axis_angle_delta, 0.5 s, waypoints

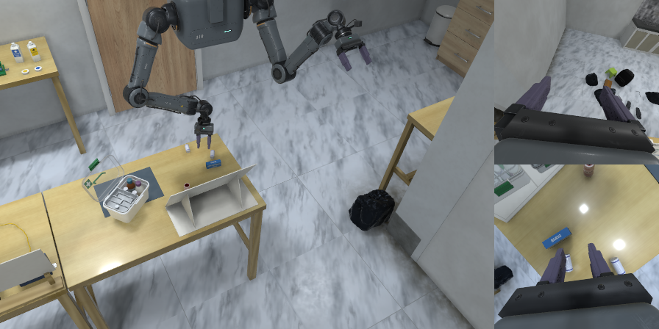R 218 -125 910, 33 -18 -93, -45 -89 1, 44. L 573 443 1502, 86 8 -50, 9 -100 0, 94. Base. Camera 1688 -587 2465, -60 30 -74, 41 91 3

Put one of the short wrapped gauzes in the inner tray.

right position: -1.6 5.1 -5.8; rotation: 0.50 0.57 0.65 2.4
left position: 0.0 0.0 0.0
base: 0.0 0.0 0.0
